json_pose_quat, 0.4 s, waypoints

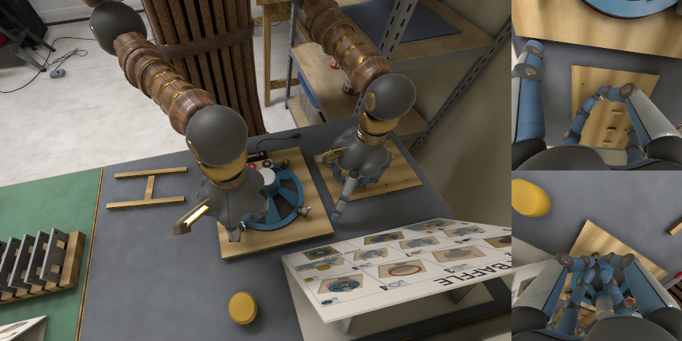R 628 -143 91, -1 0 -100, -92 39 1, 17, tips 0 -18 179, 18 0 179, 0 18 179, -18 0 179. L 617 175 31, 0 0 -100, -74 -67 0, 16, tips 0 18 180, 123 0 174, 0 -18 180, -126 0 173. Base. Camera 860 -173 621, -53 18 -83, 39 92 -4
{"right": {"position": [0.628, -0.143, 0.091], "rotation": [0.003, 0.552, -0.834, -0.004], "gripper": 0.017, "thumb": [0.000, -0.018, 0.179], "index": [0.018, 0.000, 0.179], "middle": [0.000, 0.018, 0.179], "ring": [-0.018, 0.000, 0.179]}, "left": {"position": [0.617, 0.175, 0.031], "rotation": [0.000, 0.914, -0.406, -0.001], "gripper": 0.016, "thumb": [0.000, 0.018, 0.180], "index": [0.123, 0.000, 0.174], "middle": [0.000, -0.018, 0.180], "ring": [-0.126, 0.000, 0.173]}, "base": [0.000, 0.000, 0.000]}

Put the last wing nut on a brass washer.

{"right": {"middle": [0.000, 0.019, 0.179]}, "left": {"position": [0.616, 0.176, 0.042], "rotation": [0.001, 0.914, -0.406, -0.001], "gripper": 0.002, "thumb": [0.000, 0.010, 0.176], "index": [0.122, 0.000, 0.175], "middle": [0.000, -0.006, 0.174], "ring": [-0.129, 0.000, 0.171]}}
